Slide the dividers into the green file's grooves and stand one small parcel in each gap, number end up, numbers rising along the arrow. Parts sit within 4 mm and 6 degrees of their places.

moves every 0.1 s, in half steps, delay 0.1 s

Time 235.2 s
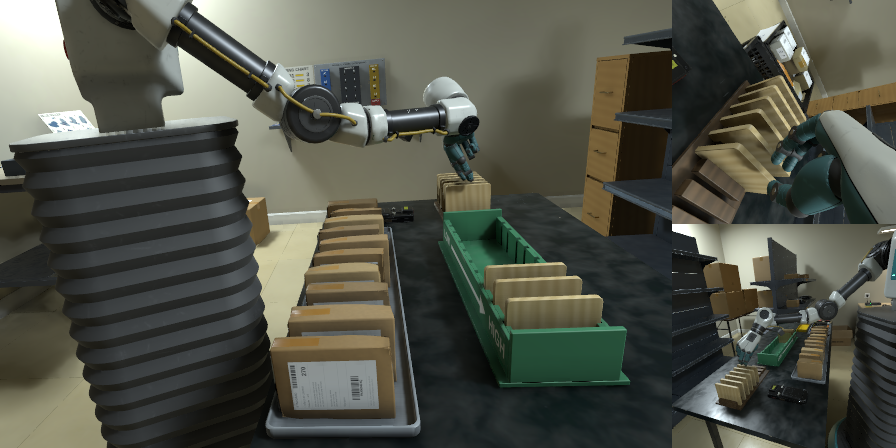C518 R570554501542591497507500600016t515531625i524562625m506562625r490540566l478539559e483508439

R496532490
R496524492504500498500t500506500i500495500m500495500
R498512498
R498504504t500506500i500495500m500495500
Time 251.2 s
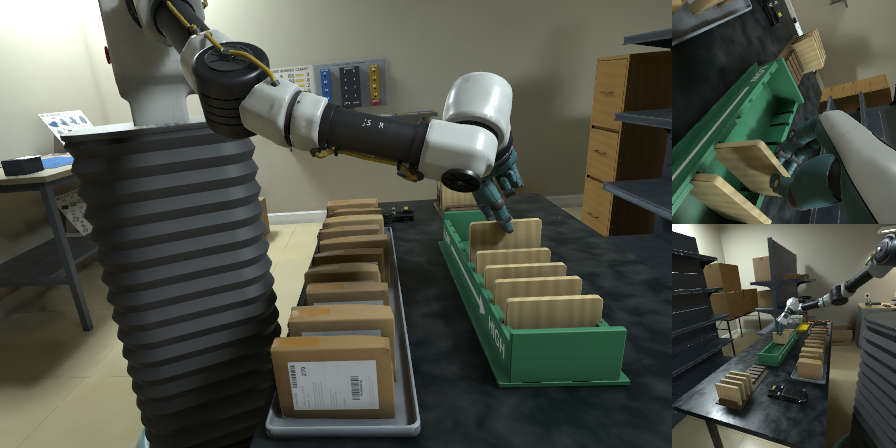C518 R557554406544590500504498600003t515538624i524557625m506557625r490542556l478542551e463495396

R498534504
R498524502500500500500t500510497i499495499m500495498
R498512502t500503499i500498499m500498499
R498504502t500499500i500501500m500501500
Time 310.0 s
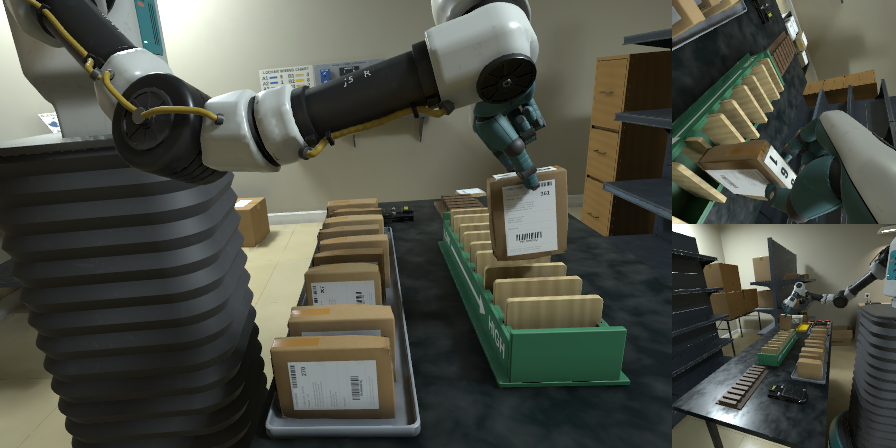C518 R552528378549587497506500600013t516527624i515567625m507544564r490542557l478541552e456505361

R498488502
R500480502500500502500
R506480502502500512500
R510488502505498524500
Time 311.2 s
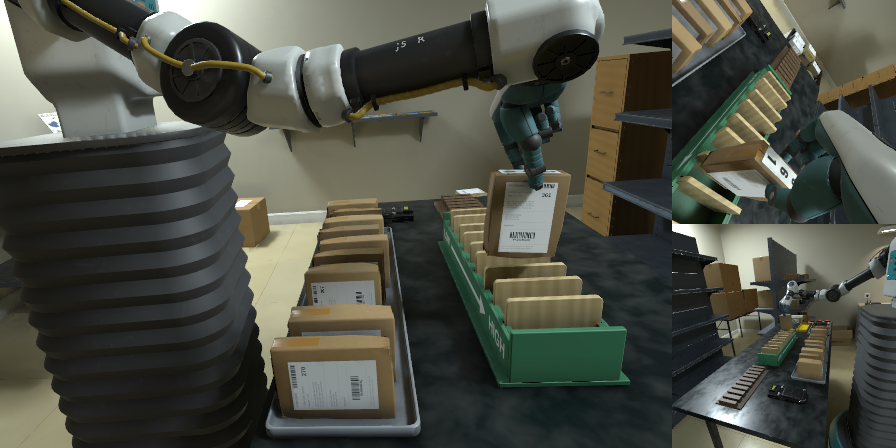C518 R553528378527596501505498600013t516527624i515567625m507544564r490542557l478541552e468494365

R502510502
R506526502
R510536502
R510534500
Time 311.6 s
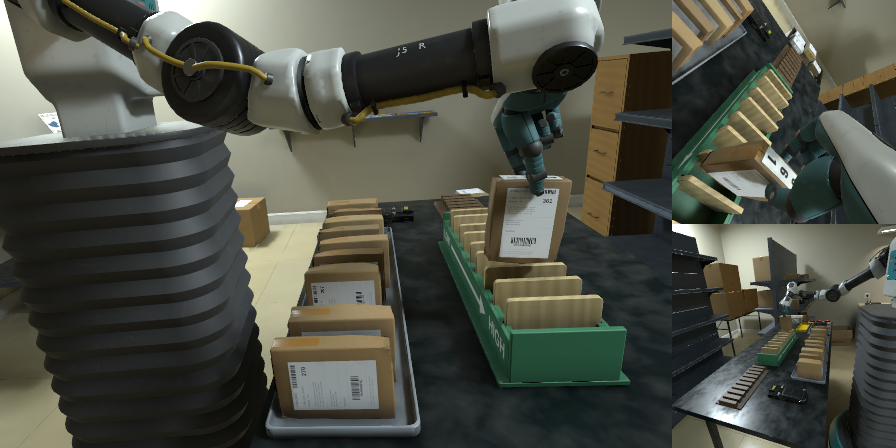C518 R554531378527596501505498600013t516527624i515567625m507544564r490542557l478541552e468494366

R506520500
hold
hold
hold
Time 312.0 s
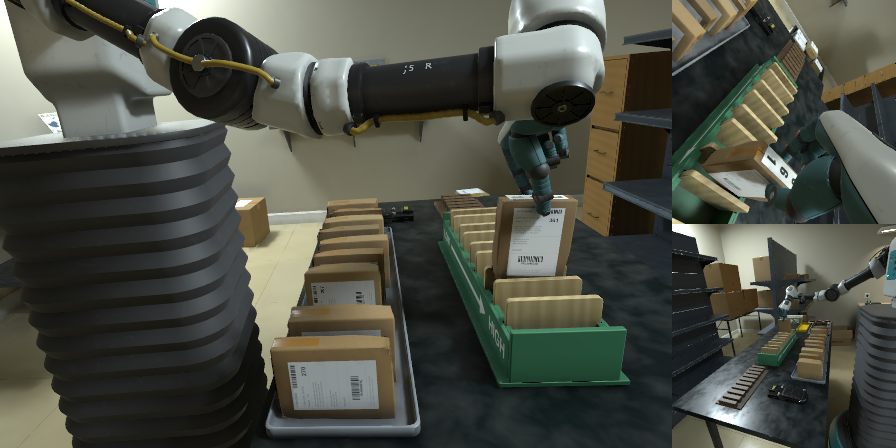C518 R556536377527596501505498600013t516527624i515567625m507544564r490542557l478541552e470493367

hold
R500508502
R504518500
R508524502
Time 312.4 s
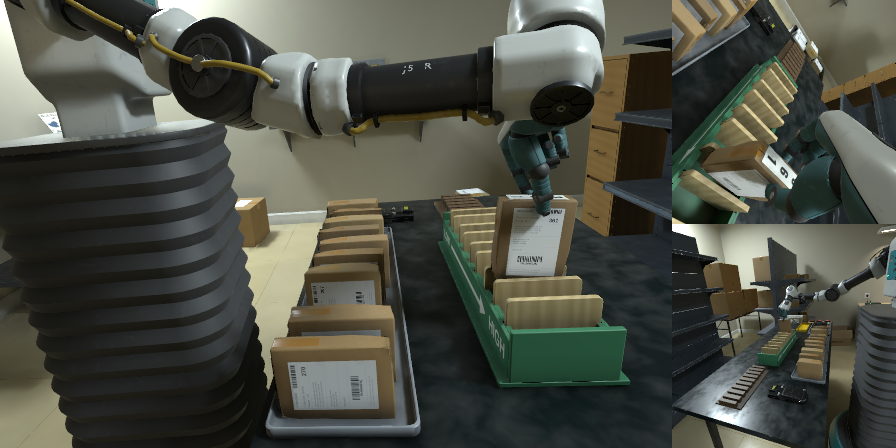C518 R556537377527596501505498600013t516527624i515567625m507544564r490542557l478541552e470493367

R508524502
R502532502498498498500
R498538502498498496500
R490544502498500490500
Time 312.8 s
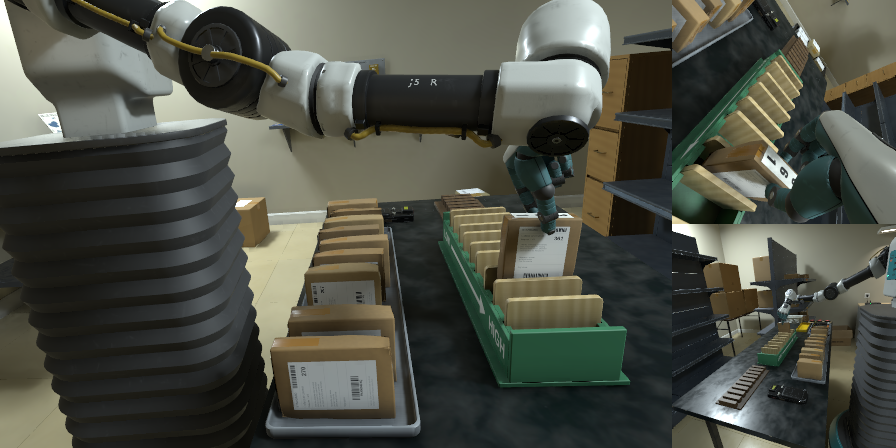C518 R558543377527596501505498600013t516527624i515567625m507544564r490542557l478541552e472490368

R484546504498500486500
R482536501498500488500
R488524502t501506499i500494499
R494512502500500496500t500502500i500498500
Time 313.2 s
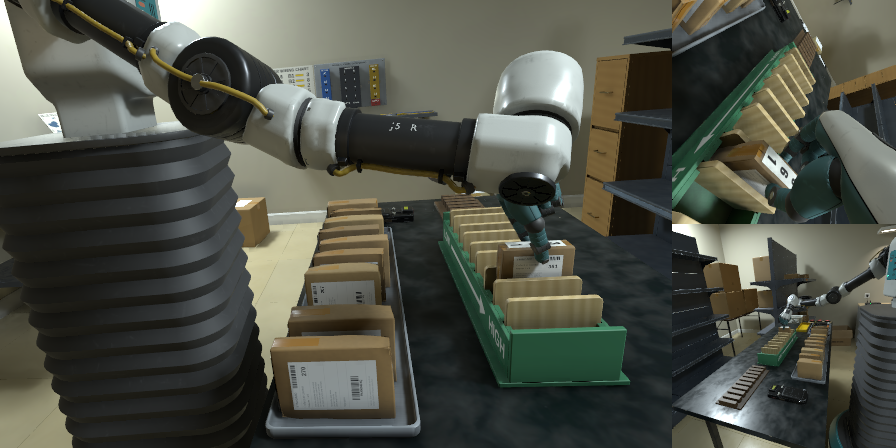C518 R556553377534594500504498600013t516527624i515567625m507544564r490542557l478541552e467498368

Rt500499500i500501500
Rt500497500i501503500
R498496502t500497500
R498482502i500502500
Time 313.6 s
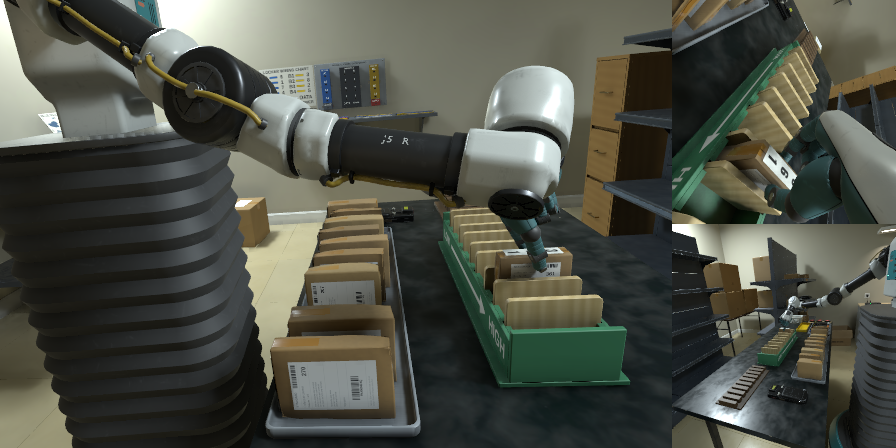C518 R555555377536593500504498600016t516526624i515568626m507544564r490542557l478541552e466499368

R494464504t500500499i500499500r500500501
R478458505498502496500t499500500i500499500m500499505r500500503l501498502
R460460511498502492500m500499507r500499503l501497503
R442466516498500486500i499501500m500499507l500499505
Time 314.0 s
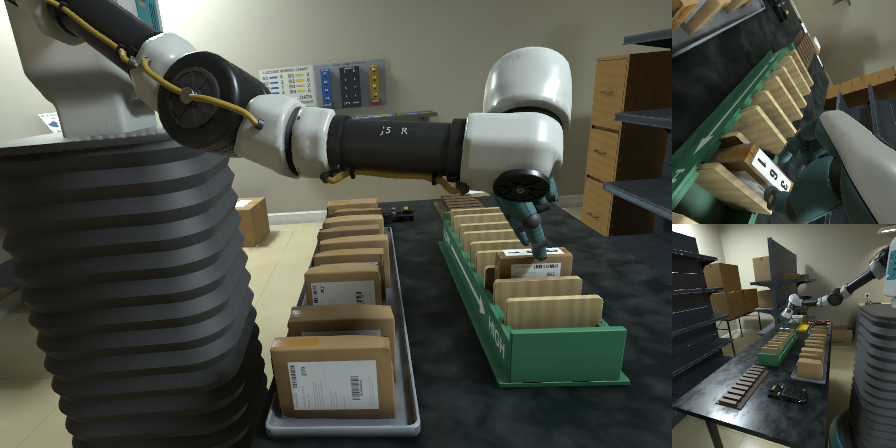C518 R554550378537593500505499600017t516524624i516569625m507544565r490542558l479541552e463501367

R427474518499500480500m500500505r500498504l500500504
R419484522499500478500r500498504l500500503
R409488523499500472500
R401490527497500466500m500501501r500500502l500500502
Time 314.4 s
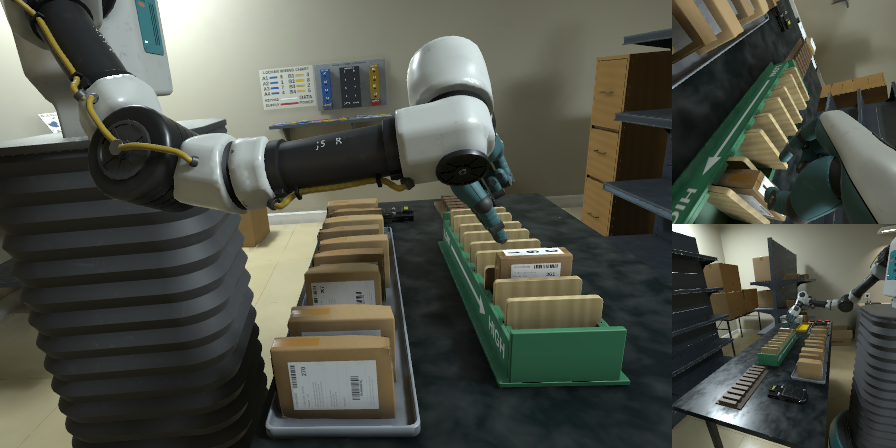C518 R541545380548588498505499600018t515524624i515570626m507543573r490540563l478539557e445513360

R393494529497500462500r500500502
R393498531497500460500
R393500531497500460500r500501502l501500501
R393500531497502460500r500501501
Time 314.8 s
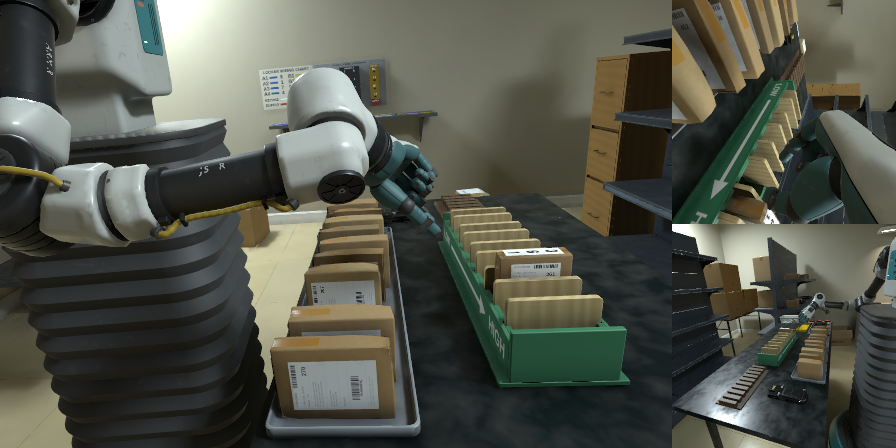C518 R521543385568573496505500600018t515524624i515570626m507544574r490539565l478539559e415516348

R395502529497500462500
R399504529497500466500
R405506525497502470500
R407508525497502474500
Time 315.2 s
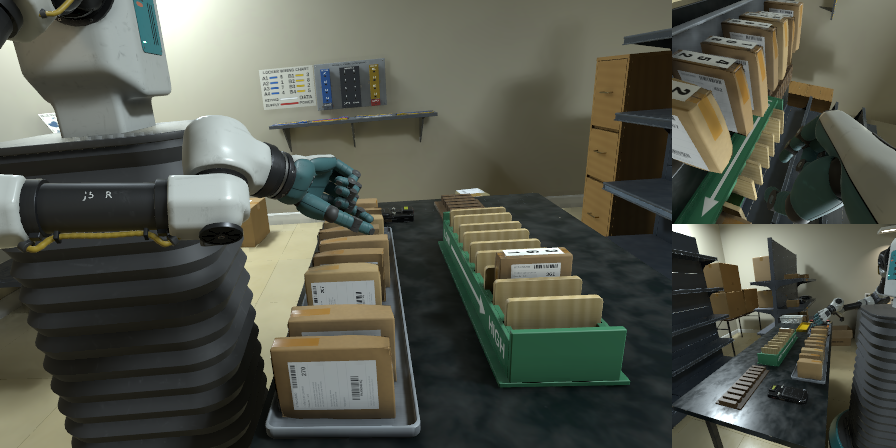C518 R500543391585553496505500600018t515524624i515570626m507544574r490540566l479539560e389507341

R419510522497502480500
R442510516
R468508511
R488504506
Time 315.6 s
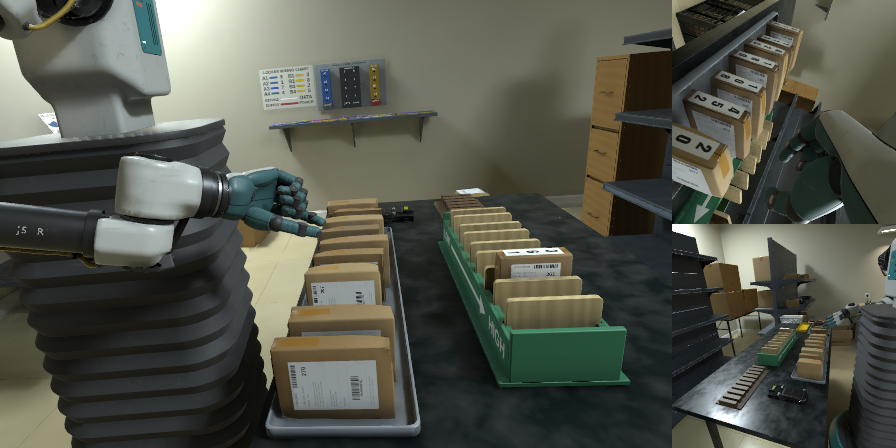C518 R483545395591541494507500600018t515524624i515570626m507544574r490540566l479539560e368506349

hold
hold
hold
hold
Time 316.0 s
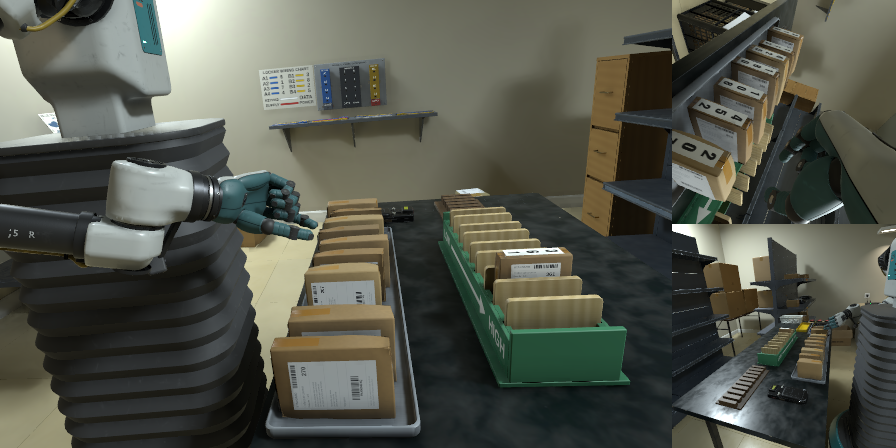C518 R482545395591541494507500600018t515524624i515570626m507544574r490540566l479539560e366505350

hold
R504500504
R508502504
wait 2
R502498504
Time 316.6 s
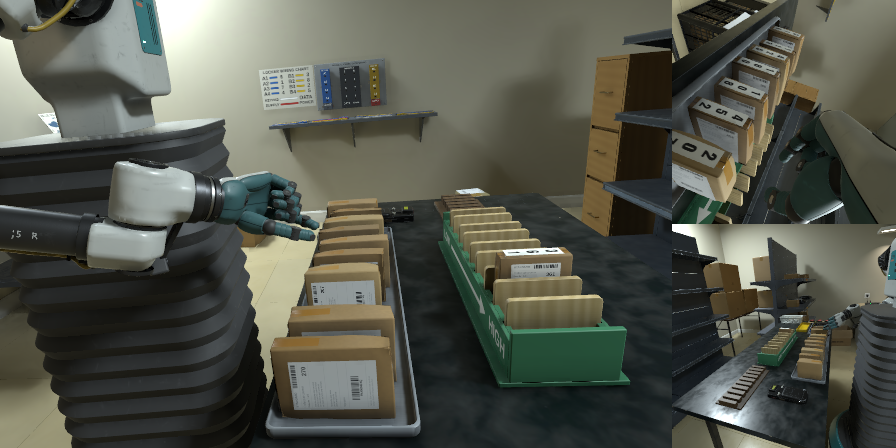C518 R482546395591541494507500600018t515524624i515570626m507544574r490540566l479539560e366506351

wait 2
B500503500
B499511500
B499522500
B498533500
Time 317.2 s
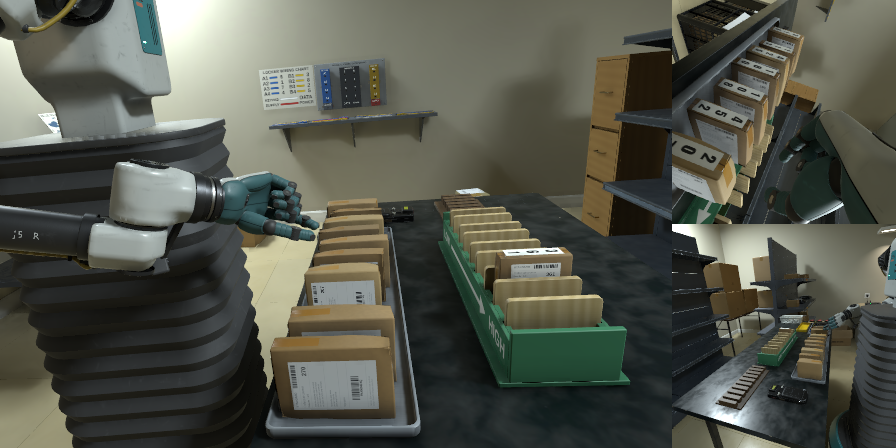C518 R482546396591541494507500600018t515524624i515570626m507544574r490540566l479539560e366506353

B498542500
B497549500
B497555500
B497559500
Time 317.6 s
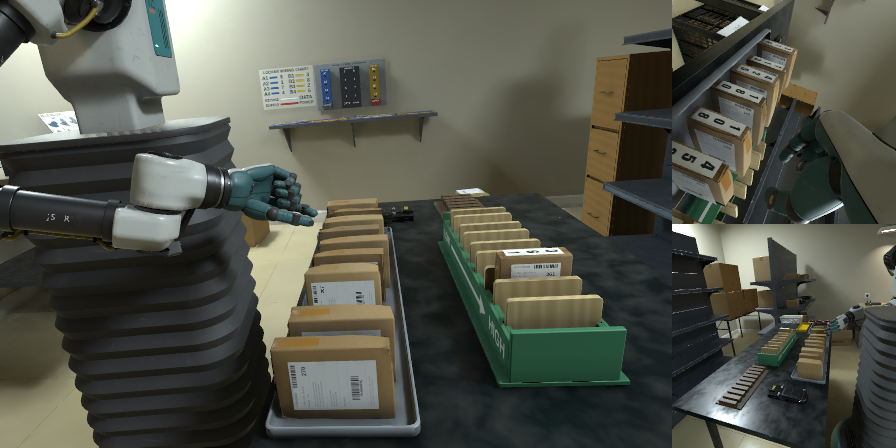C518 R480546415591541494507500600018t515524624i515570626m507544574r490540566l479539560e365506371

B497560500
B497559500
B497558499
B497553499
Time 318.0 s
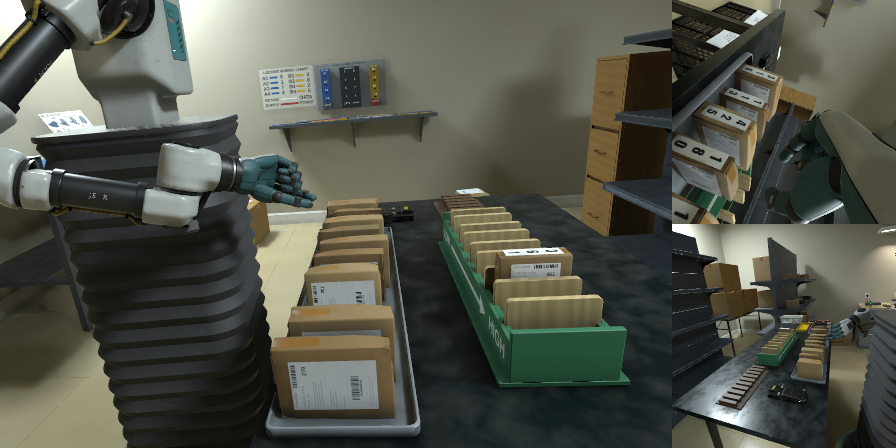C518 R479546441591541494507500600018t515524624i515570626m507544574r490540566l479539560e363506396

B498546500
B498538500
B498528500
B499518500
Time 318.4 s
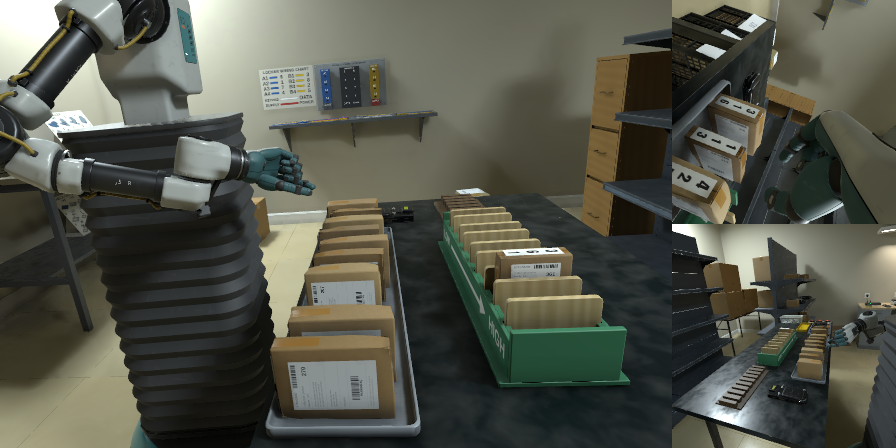C518 R477546462591541493507501600018t515524624i515570626m507544574r490540566l479539560e362506417

hold
hold
hold
hold
